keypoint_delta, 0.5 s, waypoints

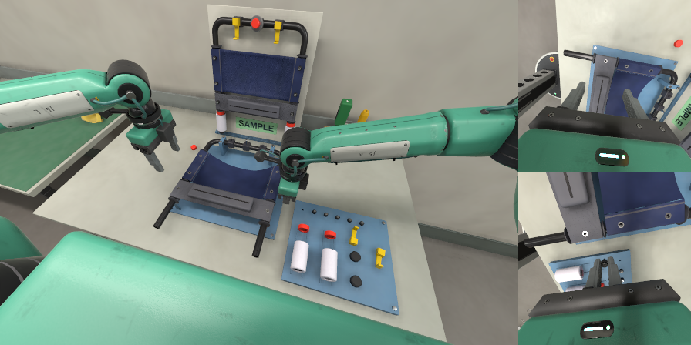R 85 513 319, 1 100 0, 26 0 96, 13. L -257 400 382, 0 100 0, 27 0 96, 72. Base. Head 15 51. Camera 1450, 0 78 63, 100 0 0

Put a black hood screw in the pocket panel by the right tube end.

R444502483503501512497501488 L500500500 B500500500
